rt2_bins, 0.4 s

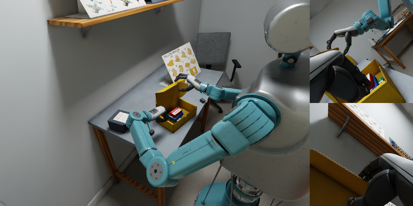R 522 -39 229, 83 26 -50, 52 0 86, 45, tips 15 18 124, 21 78 125, 4 78 124. L 459 142 115, 1 -52 -85, -3 85 -52, 0, tips 13 -37 123, 22 -48 125, 4 -49 126. Base. Camera -21 625 734, 61 -53 -60, -68 -73 -5

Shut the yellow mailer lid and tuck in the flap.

0 124 99 148 93 192 152 82 128 119 128 128 136 128 129 135 129 170 158 195 94 147 162 79 129 149 128 127 103 127 128 104 126 128 128 128
